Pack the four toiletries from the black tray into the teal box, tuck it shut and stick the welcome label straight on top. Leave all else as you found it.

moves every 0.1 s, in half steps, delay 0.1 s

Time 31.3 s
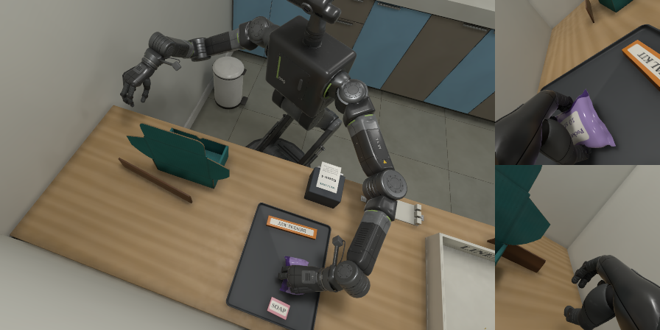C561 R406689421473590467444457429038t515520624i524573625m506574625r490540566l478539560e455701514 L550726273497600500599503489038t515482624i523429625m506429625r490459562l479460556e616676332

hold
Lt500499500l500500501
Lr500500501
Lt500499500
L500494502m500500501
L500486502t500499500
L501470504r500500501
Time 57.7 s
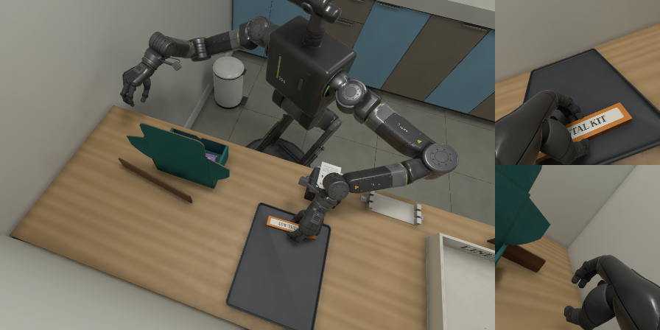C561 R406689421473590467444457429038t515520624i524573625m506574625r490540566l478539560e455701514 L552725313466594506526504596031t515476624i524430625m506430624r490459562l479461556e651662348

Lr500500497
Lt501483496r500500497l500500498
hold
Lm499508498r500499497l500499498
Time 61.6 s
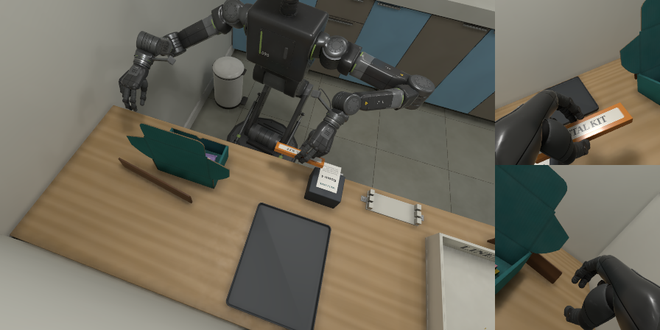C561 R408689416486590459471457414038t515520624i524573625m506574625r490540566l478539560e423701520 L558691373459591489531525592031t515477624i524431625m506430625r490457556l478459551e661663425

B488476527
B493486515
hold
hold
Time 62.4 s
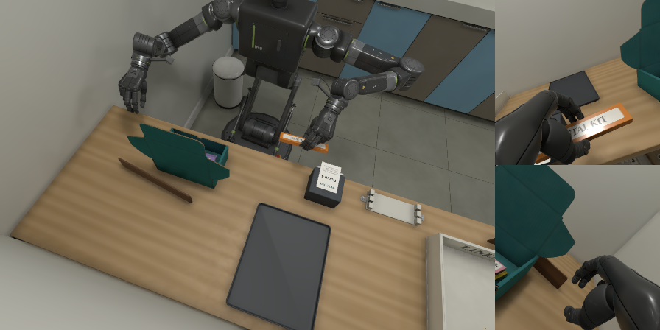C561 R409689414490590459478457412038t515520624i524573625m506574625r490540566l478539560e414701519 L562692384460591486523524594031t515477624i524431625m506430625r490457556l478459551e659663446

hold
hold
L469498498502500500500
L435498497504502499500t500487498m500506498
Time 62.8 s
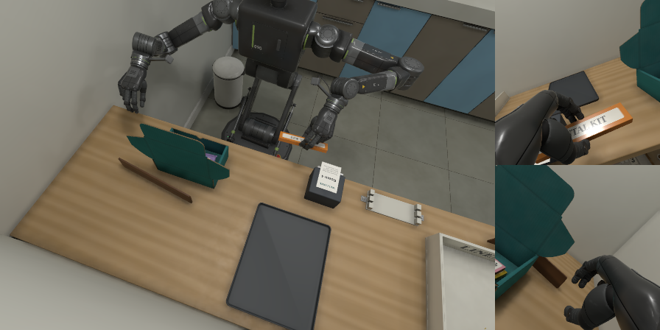C561 R409689414490590458478457412038t515520624i524573625m506574625r490540566l478539560e414701519 L562691384460591486523525594031t515477624i524431625m506430625r490457556l478459551e659663446

L396500495506502497500t500487497
L374500492508502497500
L361498492508504497500t501486497e368540388
L362498494508504497500t501487497e363524405
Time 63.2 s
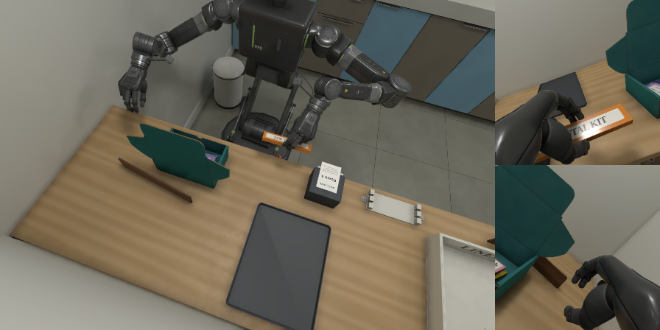C561 R409689414490590459478457412038t515520624i524573625m506574625r490540566l478539560e414701519 L539692383461592491525519595031t514477624i524431625m506430625r490457556l478459551e636674421

L364498496506502497500e361514423
L364498498506502497500t501485496i499508498m500507497e360510440
L364496496508502499500t502483496i499509498e360502454
L364500496508504499500t502482496m500508497e362498468
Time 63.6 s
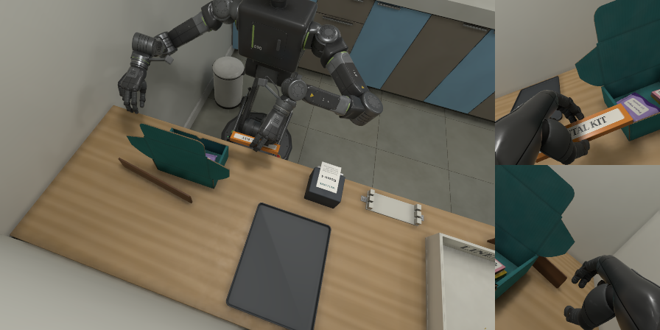C561 R408689414490590459478457412038t515520624i524573625m506574625r490540566l478539560e414701519 L514692382463593497527514595031t514477624i524431625m506431625r490457556l478459551e614676409

L364500494508504497500e362492480
L366498493506502497500e366488493
L366502493506502499500e367486505
L372514495508504499500e373490515
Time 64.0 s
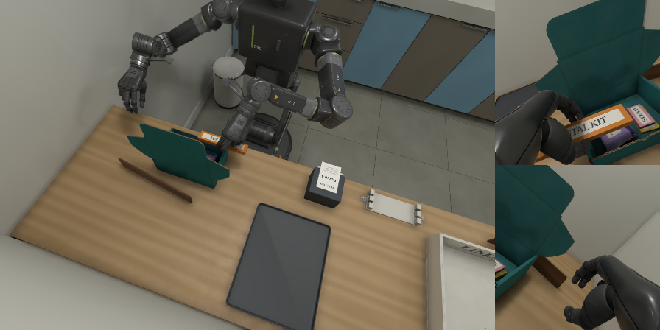C561 R408689414490590459478457412038t515520624i524573625m506574625r490540566l478539560e414701519 L485692380466594503529507595031t514477624i524431625m507431625r490457556l478459551e585674405

L394538495e398504521
L422564495502500502500e429522523
L457578496500500502500
L481584497500500502500
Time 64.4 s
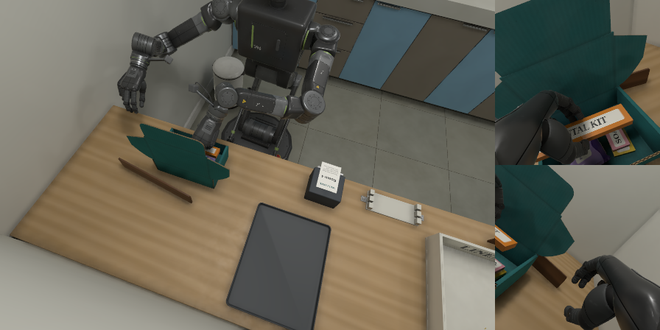C561 R408689414490590459478457412038t515520624i524573625m506574625r490540566l478539560e414701519 L460702380467594508531502595031t514477624i524431625m507431625r490457556l478459551e561676410

L496572499
L502552500t502488498i499507499m500505499
L504532499
L504522499
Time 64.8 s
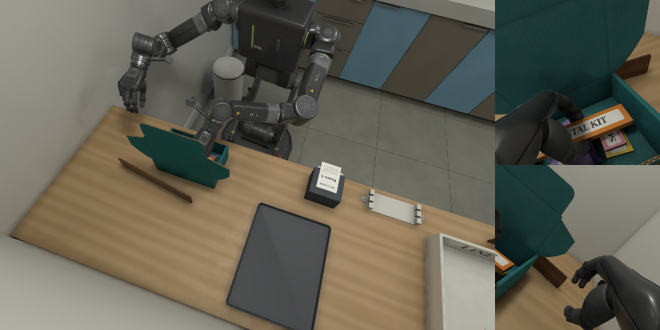C561 R408689414490590459478457412038t515520624i524573625m506574625r490540566l478539560e414701519 L459715380467594509531502595031t514477624i524431625m507431625r490457556l478459551e561682411

Lt502487497
L504502501
hold
hold
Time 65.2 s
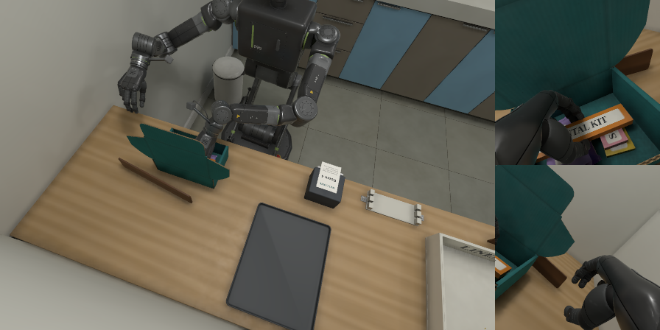C561 R408689414490590458478457412038t515520624i524573625m506574625r490540566l478539560e414701519 L459718379467594508531503595031t515477624i524431626m507430625r490457556l478459551e561684411

L502498502
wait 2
L504496501
hold
L504498501
hold
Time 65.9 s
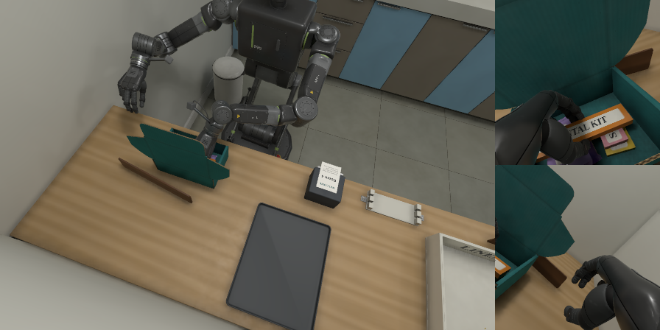C561 R408689414490590459478457412038t515520624i524573625m506574625r490540566l478539560e414701519 L459718379467594508531503595031t515477624i524431626m507430625r490457556l478459551e561684411

hold
hold
R518478485 L502498502t501494499i500504499m500503499
R533458465502502500500 L502500502t499500500i500501500m500501500
R550436444502504500500 L504492501t500501500i500499500m500499500
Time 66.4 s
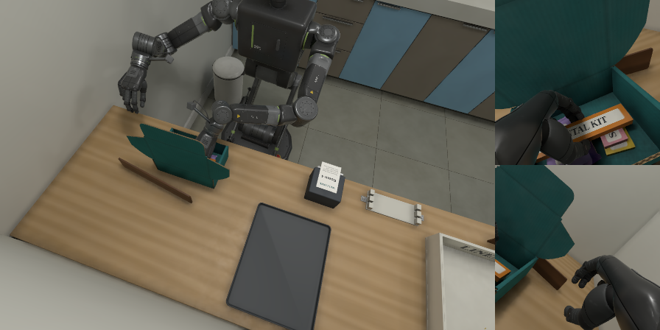C561 R410686412490590458478457412038t515520624i524573625m506574625r490540566l478539560e414701518 L459718380467594508531503595032t515478624i524431626m507430625r490457556l478459551e561684411

R561424432502506500500 L504482499t500501500i500498500m500498500
R568414429502504500500 L502464500t500501500i500497500m500497500
R568412429504504499500 L502448502t500502500i500497500m500497500e495468493
R568412429504504499500 L503422504t500507500i500492500m500493500r500500503l500500502
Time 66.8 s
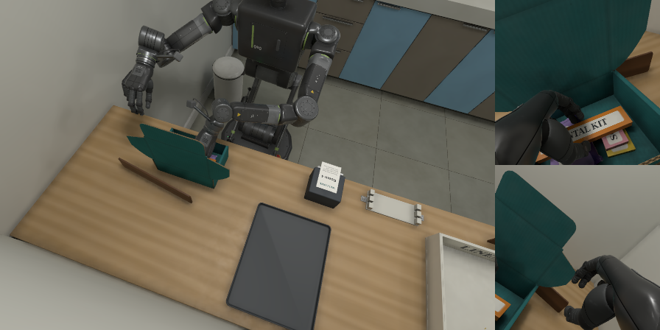C561 R422671398490591461475460412038t515520624i524573625m506574625r490540566l478539560e418693496 L459714379467594509531502595036t515480625i524428626m507428625r490457556l478459551e561683411

R568416427502506500500 L512408502498502500500t500505500r500501504l500501503
R568416427502506502500 L540418500493512505500r500502507l501502506
R568418425 L576444497487524508500m499499500
R571432417500504500500 L610474494482534513500r500500503l500500503e638518478
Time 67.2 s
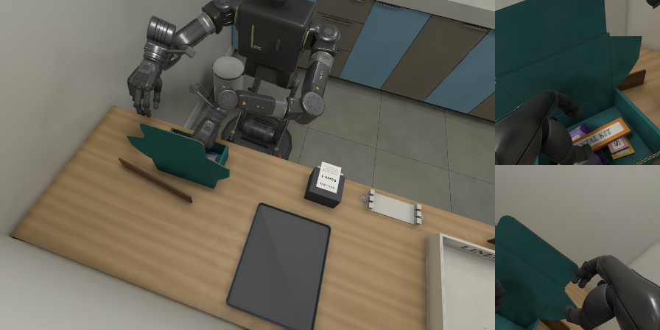C561 R435654383488593464472462412038t515520624i524573625m506574625r490540566l478539560e428677474 L464698379465594507536507593048t514485625i524421626m507422625r490459561l479460555e564675408

R570450411 L629496495478540515500r500500502l500500502e664528490
R557474419500502500500 L631512495478540515500i500501500r500500502l500500502e667532510
R541490437 L617518497478540513500e651528524
R519498467 L575528501483530511500r500500502
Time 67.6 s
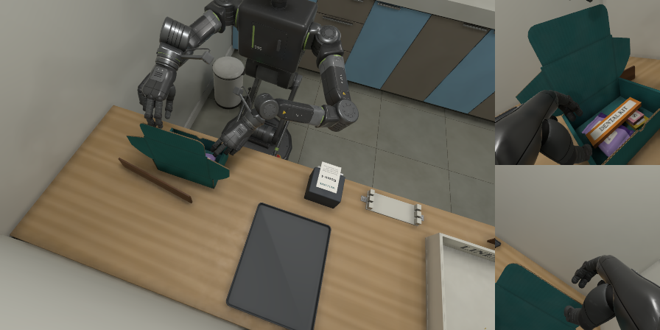C561 R449645365488593466470464412038t515520624i524573625m506574625r490540566l478539560e443662461 L489697378457590503558525577048t514485625i524421626m506422625r490459565l479460558e596680406

L531534502491518505500r500501501
L503522504496508503500
R494500503 L498508502
hold
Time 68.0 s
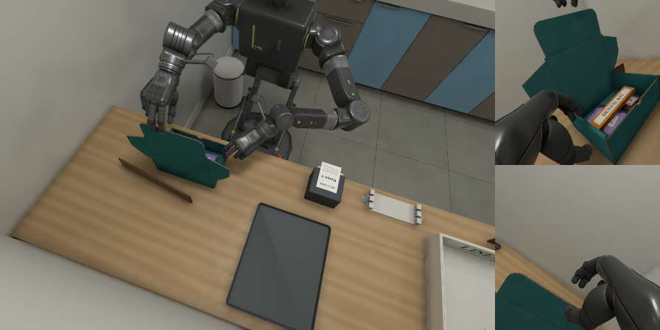C561 R450646362488593465470463412038t515520624i524573625m506574625r490540566l478539560e446660459 L496703378454589502566533568048t514485625i524422626m506422625r490460566l479460559e610684410

hold
L500498502
hold
R496498503
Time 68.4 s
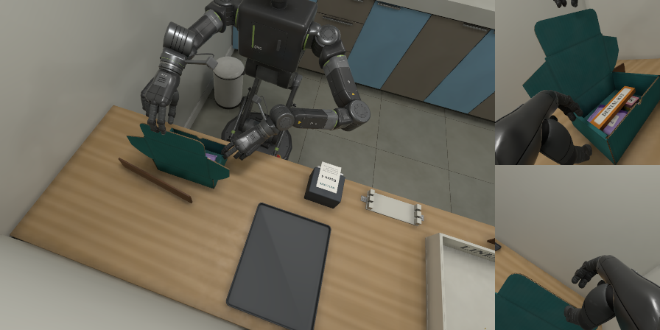C561 R450645362488593465470463412038t515520624i524573625m506574625r490540566l478539560e446660458 L496703378454589502566533568048t514485625i524422626m506422625r490460566l479460559e610684410

R494498503 L496498503
R497498505 L496498503
L496498503
hold
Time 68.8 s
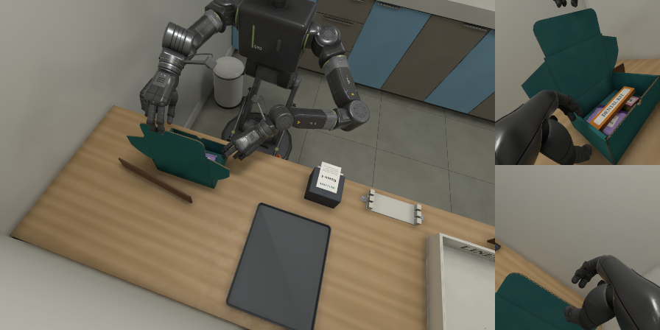C561 R450646362488593465470463412038t515520624i524573625m506574625r490540566l478539560e446660459 L495703378454589502566532568048t514485625i524422626m506422625r490460566l479460559e609684410

hold
hold
R499510504498500500500t500505500i500495500m500496500 L496504503t501494500i500507500m500506500
R499524506496500503500 L493512505t501488500i500511500m500511500
R499536504t500505500m500496500 L491520505t501492499i499505499m500504499
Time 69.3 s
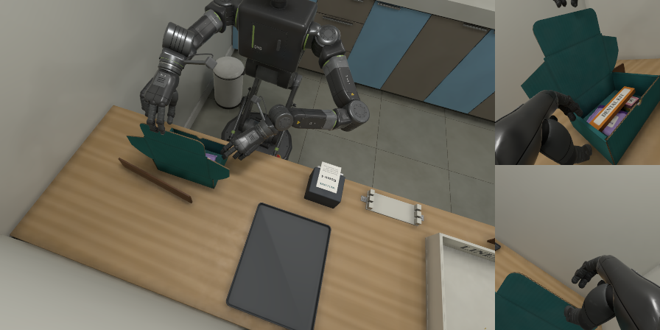C561 R450647362488592464470462413034t515522624i524571625m506572625r490540566l478539560e445663459 L495704378454589502566533568042t515482625i524425626m506425625r490460566l479460559e609685410

R498538502498500500500t500504500i500495500m500496500 L490524503t500499500i500503500m500501500
R500534502t500504500i500495500m500496500 L492522503t500498500i500503500m500503500
R500524502t500504500m500496500 L497520505t500492499i500506499m500505499r500500499
R501510504t500504500i500495500m500496500 L501514504t501480495i498511497m500510497r500500497l500500498
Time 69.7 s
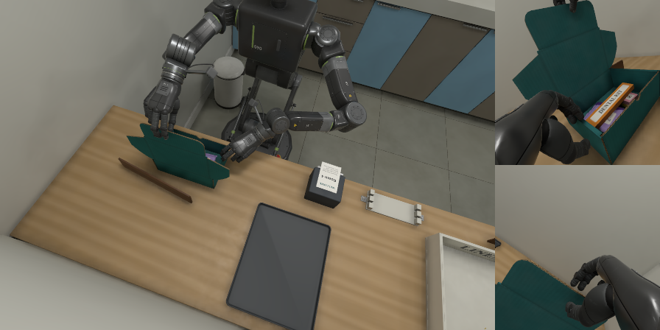C561 R450654362487592463470461413024t515527624i524566625m506567625r490540566l478539560e444669460 L493708378454589502566532568033t515477624i524430626m506429625r490460566l479460559e608687410

Rt500504500i500495500m500496500 L501518504t502472490i498517495m500513495
Rt500504500i500495500m500496500 L501518504t502483494i498515496m500509497r500500497l501500497
R498498500t500504500i500495500m500496500 Lt499514504i500502500m500495503r500500502l500500502
Rt500505500i500495500m500496500 Li499502500r500500502l500500502
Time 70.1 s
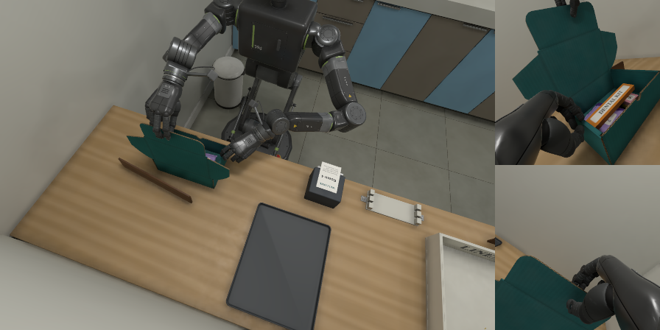C561 R450656362487592463470461413013t515532624i524559625m506562625r490540566l478539560e444670460 L493708378452588501565535568000t517452617i525433625m506442621r490460563l479460557e608688411

Rt500505500i500495500m500496500
Rt500505500i500495500m500496500 Li498503500r500500502l500500501
Rt499505500i500495500m500496500 Li498504500
Rt499503500i500497500m500496500 Li498505500
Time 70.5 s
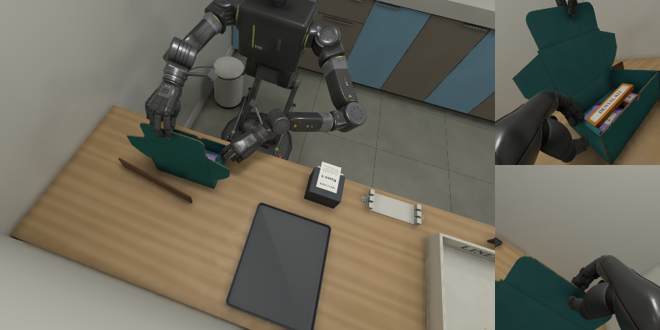C561 R450656362487592463470461413004t516537625i524555626m506558625r490540566l478539560e444670460 L493708378452588501565535568026t515473624i525430626m506433625r490460565l478460559e608688411

Rt500500499i500499499m500496500
Rt500500499m500495500 Li498506499
Rt500509497i499494498m500498499
Rt502521493i497489497m500494496r500500497l501500498 Li498506499
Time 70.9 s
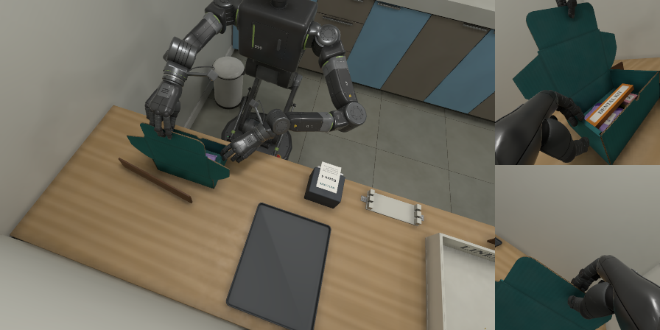C561 R450656362487592463470461413001t515537624i524554625m506553626r490540566l478539560e444670460 L493708378452588501565535568026t515474624i524431626m506433625r490460566l478461559e608688411

Rt503531487i496485494m499490493 Li498507499
Rt504532485i495483492m499487492r500500497l501501497
R499500506494500501500r500500497l501500497 Li498507498
R501502510486500504500r500500497
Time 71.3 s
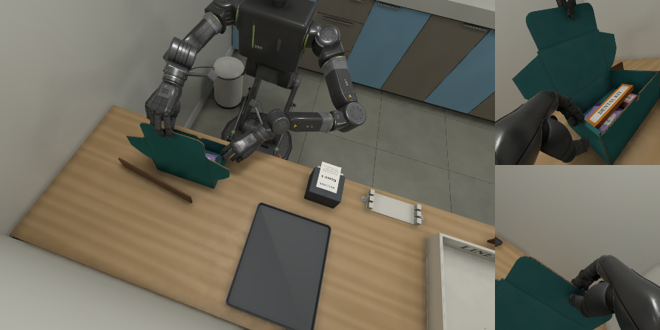C561 R450656362487592463470461413000t515540624i525552626m505553625r490540564l479539558e444670460 L493708378452588501565535568026t515474624i524431626m506433625r490460566l478461559e608688411

R503506520475500510500r500500497l500500498 Li498508498
R506510527466500513500r500500497l500500498
R509516537460500514500
R510522541460500514500r500501497l500501498
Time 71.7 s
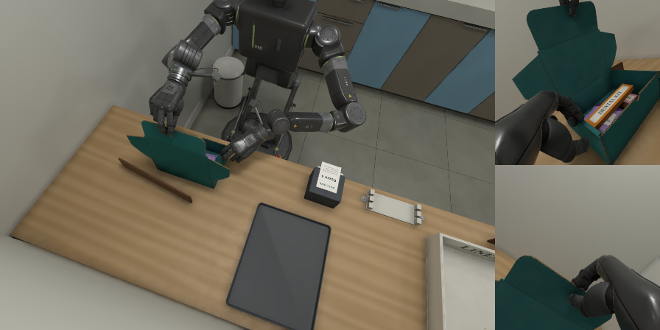C561 R451656366481582446473442423000t515541624i524553626m506553625r490540560l479539554e438683467 L493708378452588501565535568026t515474624i523432625m506433625r490460566l478461559e608688411

R510528541462500514500e474580554 Li499509498
R510536539464500513500e482578557
R509544535461500512500t503529486i495482492m499486492r499501498l500501498e493584560 Li499510498
R509550531461500512500
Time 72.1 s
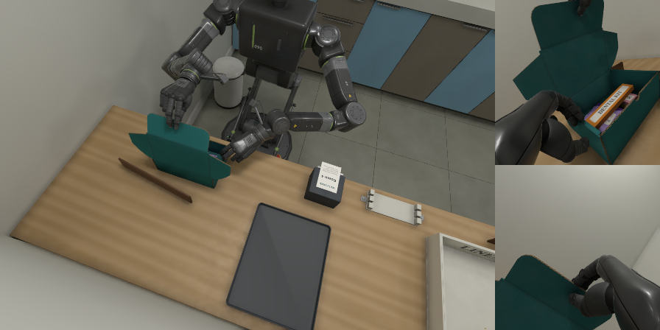C561 R454659373475564427479423440000t516542624i525554626m506554625r490541558l479540553e435695475 L493708378452588501565535568026t515474624i524431626m506433625r490460566l478461559e608688411

R506556525462500514500 Li499511498
R505556519462500514500t502526487i496480491m496484491r500502499l500501499
R502552514462500514500 Li498512497
R501548508466500513500e547570546
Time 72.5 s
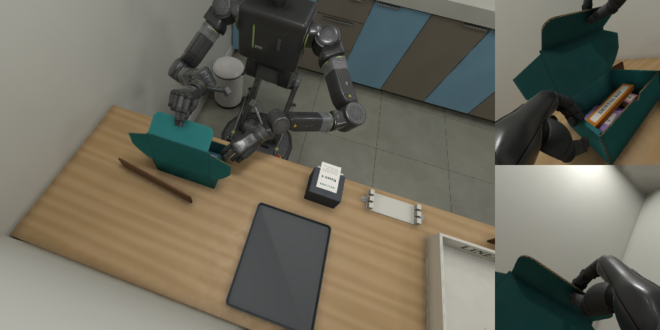C561 R456666379470537412488407465000t516542624i523554626m509554624r490542556l478541551e437713488 L493708378452588501565535568026t515474624i525431626m506433625r490460566l478461559e608688411

R498540502473502510500e545554532 Li497512497
R498532498481500507500t503528486i495482492m498487493
R498520498490500503500 Li498512497
hold
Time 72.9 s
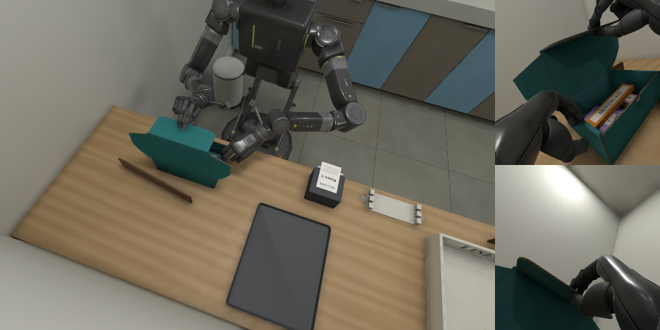C561 R456672381468515407495401485000t516541624i524553626m507553624r490543555l478542551e446724495 L493708378452588501565535568026t515474624i524432626m506433625r490460566l478461559e608688411

Li498513497
hold
hold
R504504514t501515494i499491497m498493497 L501510504t500506500i498506497m500494500
R509502531t500499500i500499500m500499500 L503502504i498505497m500493500
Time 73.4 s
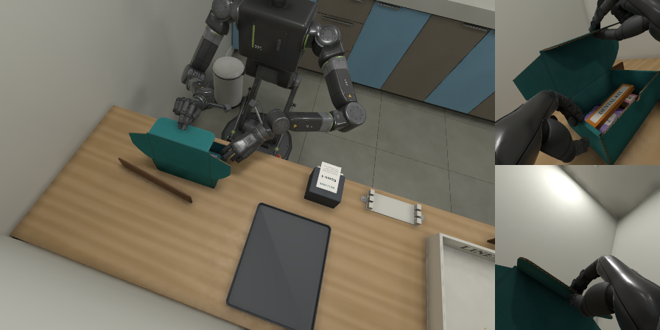C561 R456673381468513406496401487000t516541624i523553626m508553624r490543555l478542551e447725495 L493708378452588501565535568026t515474624i524432626m506433625r490460566l478461559e608688411

R512498553i500501500m500501500 L504488501i498504498
R507494564502500498500t500499500i499502500m501502500 L508472499502500498500i499502499
R482496557510492482500t500499500i499502500m500502500e460492544 L512456496503496504500i501496501
R458500543519484465500t500498499i499502499m500502499e437472540 L519450491507490509500i502492502
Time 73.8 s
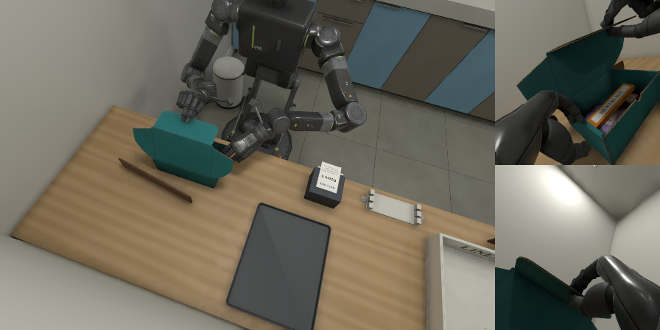C561 R458672390468515406495401486001t516539625i523555627m508556625r490543555l478542551e445728502 L494706377453588502565533568033t515479624i522436623m506427625r490460566l478461559e608687410

R440504529524482456500t500492500i500509499m500508500r500498504l500498503e425456537 L526450484511482517500i502492502
R431508522526480456500t499487500i500515499m499515499l500499503 L531450475513476522500i501495501
R428508521526480456500t499484500i500520498m498520499r500498507l501498506 L533450475516476524500e530496510
R428508521526480454500i501513498m498516498l501499503 L535450475516476524500
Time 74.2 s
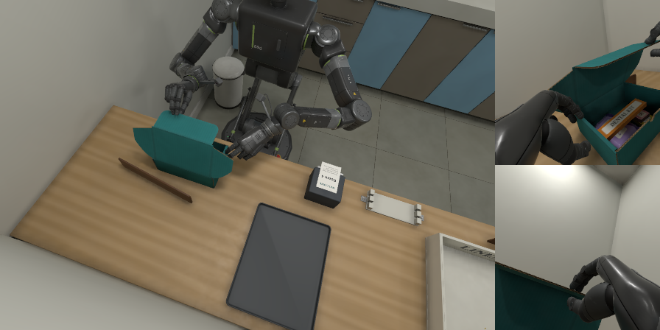C561 R448674397487535407471409470018t516532624i523564626m509566625r490541558l478541553e431719510 L499696374444583502553534578037t515479624i524428625m506426625r490460566l478461559e613685411

R430508520526480454500i501504500m496510499 L533448477516476524500
R430508518526480454500i501498501m497502500r500500502l500500502 L533450475516474524500
R433506512526480456500i500495501m499494501r500500502 L530452473514474524500
R436502501526480456500m501492501r500500502 L526456472514476524500
